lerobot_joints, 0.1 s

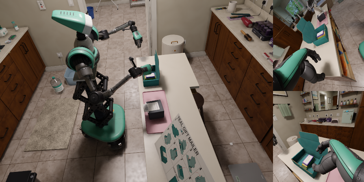R joints 23 46 4 106 89 -73 17, 492 -230 1113, -6 72 -69, 97 21 14, 43, tips 15 18 124, 24 76 126, 6 75 126, -10 40 66, -21 39 60. L joints 30 55 -10 102 90 -86 -46, 465 284 1029, 5 -4 -100, -38 92 -5, 45, tips 15 -17 125, 24 -76 125, 6 -76 125, -10 -40 66, -21 -39 60. Torso joints 315. Base. Camera 420 -1416 2007, -1 73 -68, 99 -7 -8
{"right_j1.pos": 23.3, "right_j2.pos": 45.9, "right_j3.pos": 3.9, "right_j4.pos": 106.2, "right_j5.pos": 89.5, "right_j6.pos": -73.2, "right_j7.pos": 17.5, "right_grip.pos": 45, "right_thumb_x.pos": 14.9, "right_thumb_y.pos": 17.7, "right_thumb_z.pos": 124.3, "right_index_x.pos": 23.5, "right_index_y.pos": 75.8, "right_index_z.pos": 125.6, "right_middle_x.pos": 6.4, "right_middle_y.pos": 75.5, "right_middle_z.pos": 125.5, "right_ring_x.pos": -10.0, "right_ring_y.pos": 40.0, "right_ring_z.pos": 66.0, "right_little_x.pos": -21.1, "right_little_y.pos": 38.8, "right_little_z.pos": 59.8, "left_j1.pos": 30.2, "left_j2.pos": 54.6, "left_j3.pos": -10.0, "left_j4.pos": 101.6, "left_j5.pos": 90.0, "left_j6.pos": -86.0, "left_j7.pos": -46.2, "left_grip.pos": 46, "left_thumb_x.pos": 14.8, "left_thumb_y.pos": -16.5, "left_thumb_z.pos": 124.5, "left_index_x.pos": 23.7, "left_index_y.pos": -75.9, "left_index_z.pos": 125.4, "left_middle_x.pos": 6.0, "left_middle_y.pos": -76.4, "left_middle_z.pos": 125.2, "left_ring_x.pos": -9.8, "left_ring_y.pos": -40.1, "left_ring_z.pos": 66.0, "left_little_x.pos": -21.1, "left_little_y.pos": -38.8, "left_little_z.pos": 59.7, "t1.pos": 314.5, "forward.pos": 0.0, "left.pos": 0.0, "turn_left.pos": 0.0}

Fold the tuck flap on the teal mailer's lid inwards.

{"right_j1.pos": 37.4, "right_j2.pos": 43.4, "right_j3.pos": -3.8, "right_j4.pos": 94.5, "right_j5.pos": 89.6, "right_j6.pos": -75.6, "right_j7.pos": 21.9, "right_grip.pos": 29, "right_thumb_x.pos": 14.9, "right_thumb_y.pos": 27.7, "right_thumb_z.pos": 124.3, "right_index_x.pos": 23.5, "right_index_y.pos": 69.8, "right_index_z.pos": 125.6, "right_middle_x.pos": 6.4, "right_middle_y.pos": 69.5, "right_middle_z.pos": 125.6, "right_ring_x.pos": -10.0, "right_ring_y.pos": 40.1, "right_ring_z.pos": 65.8, "right_little_x.pos": -21.1, "right_little_y.pos": 39.0, "right_little_z.pos": 59.9, "left_j1.pos": 32.4, "left_j2.pos": 49.3, "left_j3.pos": -14.0, "left_j4.pos": 103.9, "left_j5.pos": 88.1, "left_j6.pos": -83.6, "left_j7.pos": -48.1, "left_grip.pos": 33, "left_thumb_x.pos": 14.8, "left_thumb_y.pos": -24.5, "left_thumb_z.pos": 124.5, "left_index_x.pos": 23.7, "left_index_y.pos": -70.9, "left_index_z.pos": 125.4, "left_middle_x.pos": 6.0, "left_middle_y.pos": -71.4, "left_middle_z.pos": 125.2, "left_ring_x.pos": -9.8, "left_ring_y.pos": -40.3, "left_ring_z.pos": 66.0, "left_little_x.pos": -20.8, "left_little_y.pos": -38.7, "left_little_z.pos": 59.6, "t1.pos": 314.5, "forward.pos": 0.1, "left.pos": -0.1, "turn_left.pos": 0.0}
